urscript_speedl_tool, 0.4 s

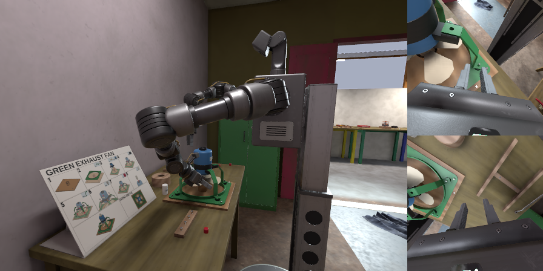R -89 237 1261, 0 100 0, -50 0 87, 36. L 19 363 875, 68 63 37, 47 0 -88, 24. Base. Camera 459, 0 14 99, 100 0 0

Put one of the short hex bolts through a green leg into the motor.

speedl(in_tool([0.000, 0.000, 0.000, 0.00, 0.00, 0.00]), a=5) # right
rq_move(171) # right
speedl(in_tool([-0.069, 0.065, -0.063, -0.10, -0.70, 0.13]), a=5) # left
rq_move(200) # left
set_base([0.000, 0.000, 0.000])
